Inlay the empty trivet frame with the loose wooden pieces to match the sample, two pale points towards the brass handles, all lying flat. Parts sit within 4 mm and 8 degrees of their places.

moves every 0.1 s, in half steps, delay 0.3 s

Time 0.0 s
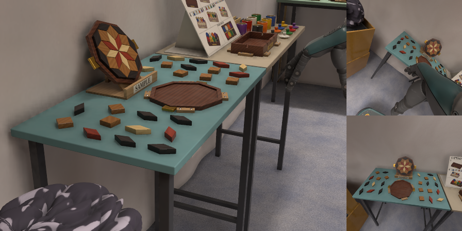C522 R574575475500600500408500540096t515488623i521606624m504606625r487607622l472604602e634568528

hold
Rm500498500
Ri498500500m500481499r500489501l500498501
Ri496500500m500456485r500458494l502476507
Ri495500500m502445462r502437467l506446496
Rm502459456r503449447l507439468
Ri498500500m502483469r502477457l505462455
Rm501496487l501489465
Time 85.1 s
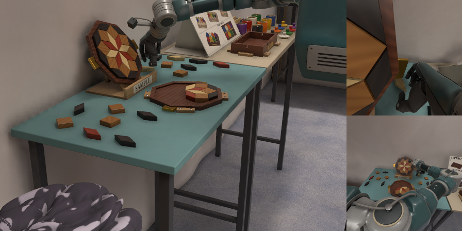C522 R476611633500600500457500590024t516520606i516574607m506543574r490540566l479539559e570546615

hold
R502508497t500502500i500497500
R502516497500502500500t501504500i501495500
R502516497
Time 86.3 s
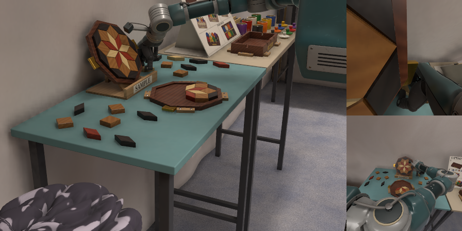C522 R475615634499600500459500591012t517527607i518564608m506543574r490540566l479539559e568548614

R502494497t500505498i501495497m501500497r500500497l500500497
R500474496t500506498
R503454495500498500500i501494497m500500497r500500497l501500497e506474506
R517450480500490500500t500506497i501492497m500500497r500500497l501501498e521474512
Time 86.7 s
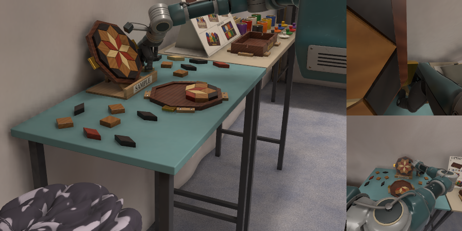C522 R475615634499600500459500591012t517527607i518564608m506543573r490540565l479539559e568548614

R532458461500482500500m500500497l501501498e541482517
R547462439500472500500m500500497r500500497l500500498e560482521
R555462426500464500500m500500497l500500498
R557470418500460500500m500500497r500501497l500500498
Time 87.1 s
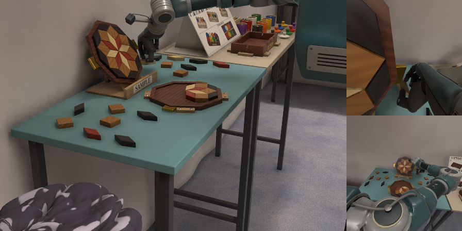C522 R478606630499600500453499588011t518528607i518564609m506543569r490540561l479540555e573543617

R554478416498460499500
R548486414498460499500m500500497r500501498l500501498
R542492413498462499500
R538496411498462499500
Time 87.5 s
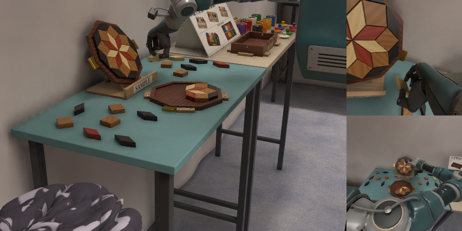C522 R490599614499600501431499573011t518528607i518564609m506543566r490541558l479540553e587540620

R536496410498460499500m500501499r500501499l500501499
R533498408498460499500e518494501
R528504408498460499500e509496501
R522510406498460499500m500501500r499502499e502504501
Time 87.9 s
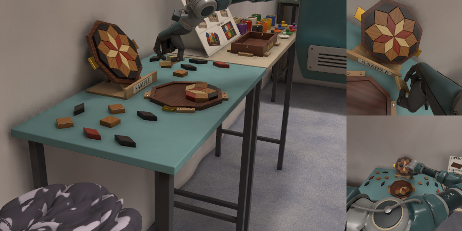C522 R498598596499600500414499550011t518528607i518564609m506544563r490541557l478541551e595540621

R521516405498462499500e491508499
R516524410498464499500e480510498
R510530416500466500500
R507530432500474500500
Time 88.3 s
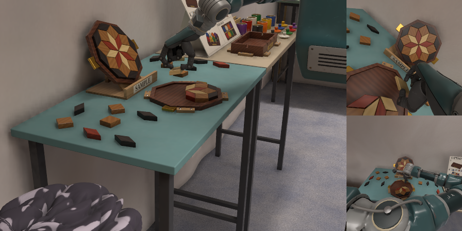C522 R503600577500600499403500524012t518528607i518564609m506545563r490543556l478542551e594541621

R504526449497482501500
R504516473497490501500
hold
hold
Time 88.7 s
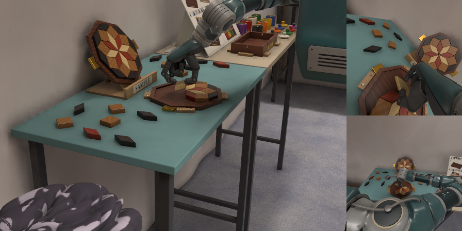C522 R505606563500600499400500504012t518528607i518564609m506545563r490543556l478542551e589544620

hold
R498506499503500499500
R498512499
R499516497
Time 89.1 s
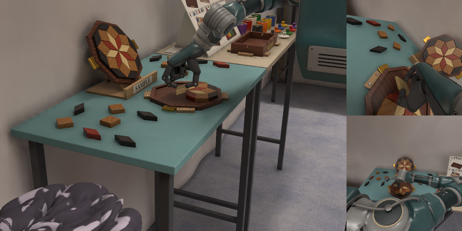C522 R505607562500600498400500503012t518528607i518564609m506545563r490543556l478542551e589544620

R501514498
R503510499
R506506501
R504504500500500493500
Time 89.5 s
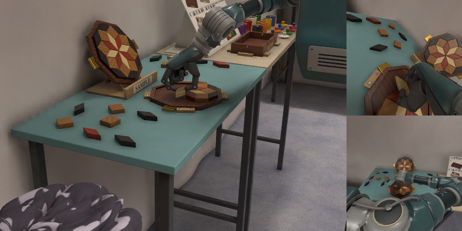C522 R505610562500600499400500502012t518528607i518564609m506545563r490543556l478542551e588546620

R499504497500498484500
R495506497500498479500
R497506498499500481500
R499502497500502488500
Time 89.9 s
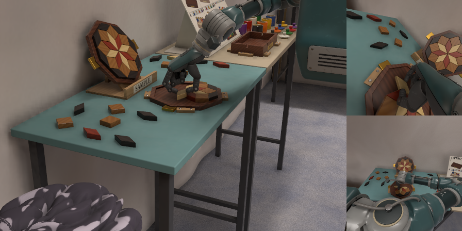C522 R506612562508600499400508502012t518528607i518564609m506545563r490543556l478542551e586545620

R502498497500500496500
hold
hold
Rt499504498i501493497
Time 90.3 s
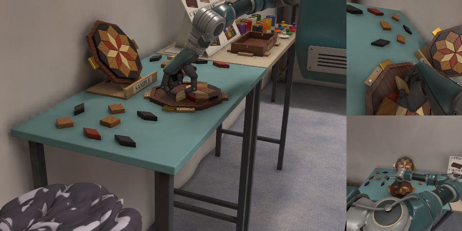C522 R506612562515599499401515502012t518528607i518564609m506545563r490543556l478542551e582545619

R499498497t500501499i501498499
R501494498t500499500i500501500
R501490498t500498500
R501482498t500497500i500502500
R497474494t499494500i499507500m500499504r500499502l500499501e496484500
